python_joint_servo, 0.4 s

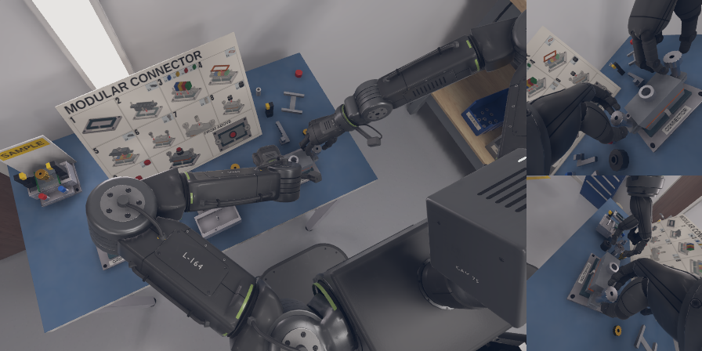R joints 122 36 -142 125 102 -14 -8, 404 -71 943, 0 -1 -100, 23 97 -1, 30, tips 12 18 104, 20 60 106, 5 60 105, -8 34 56, -18 33 50. L joints 102 35 -117 137 43 -73 103, 405 61 943, 0 -1 -100, -98 20 0, 30, tips 13 -18 104, 20 -61 106, 5 -61 105, -8 -33 55, -18 -33 49. Torso joints 725. Base. Camera 151 245 1711, 30 -19 -94, -44 -90 4
right.servo_j([2.136, 0.636, -2.483, 2.176, 1.776, -0.245, -0.132])
right.gripper.move(0.030)
right.move_thumb(0.012, 0.018, 0.104)
right.move_index(0.020, 0.060, 0.106)
right.move_middle(0.005, 0.060, 0.105)
right.move_ring(-0.008, 0.034, 0.056)
right.move_little(-0.018, 0.033, 0.050)
left.servo_j([1.787, 0.607, -2.045, 2.387, 0.752, -1.270, 1.797])
left.gripper.move(0.030)
left.move_thumb(0.013, -0.018, 0.104)
left.move_index(0.020, -0.061, 0.106)
left.move_middle(0.005, -0.061, 0.105)
left.move_ring(-0.008, -0.033, 0.055)
left.move_little(-0.018, -0.033, 0.049)
torso.move(0.725)
base.move(0.000, 0.000, 0.000)

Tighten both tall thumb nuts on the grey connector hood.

right.servo_j([1.858, 0.765, -2.134, 2.037, 2.102, -0.638, -0.831])
right.move_little(-0.017, 0.032, 0.050)
left.servo_j([1.855, 0.435, -2.085, 2.342, 0.903, -1.445, 2.185])
left.move_index(0.021, -0.061, 0.105)
left.move_little(-0.018, -0.033, 0.050)
